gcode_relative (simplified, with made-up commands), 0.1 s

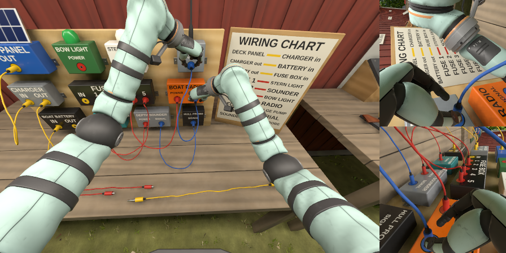R 644 -27 240, 66 1 -75, -1 100 0, 11, tips 14 23 105, 13 56 105, 6 37 58. L 643 -3 386, 63 2 -78, -4 100 0, 12, tips 14 -22 105, 13 -56 106, 5 -37 58. Base. Head 0 36. Camera 156 4 561, 72 0 -70, 0 -100 0

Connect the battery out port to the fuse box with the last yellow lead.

T1 G91 G1 X-15.9 Y-6.8 Z3.6 A0.0 B-0.1 C-1.9 S11.5
T2 G91 G1 X-18.3 Y3.1 Z5.2 A0.2 B-0.1 C1.8 S10.9
T2 M100 (middle) 0.3 0.1 1.0
